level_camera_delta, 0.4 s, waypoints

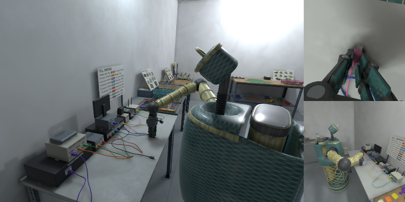R 19 655 1126, 0 100 0, -45 0 -89, 16. Base. Camera 1474, 1 31 95, 100 -2 0

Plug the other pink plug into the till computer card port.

R506459538500555500485 B500500500
